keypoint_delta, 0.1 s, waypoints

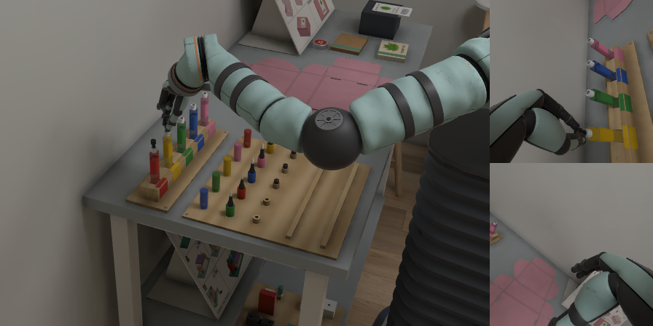R 302 341 1406, 0 100 0, -87 0 50, 81, tips 13 -10 103, 18 89 104, 3 90 105. L -119 636 1075, -24 97 -11, 42 0 -91, 0, tips 12 -30 104, 13 -49 105, 6 -37 58. Base. Camera 765, 3 56 83, 100 -5 0

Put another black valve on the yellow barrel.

R500500500500500499500500500 L500501500498500504502500496t500500500m500500501 B500500500
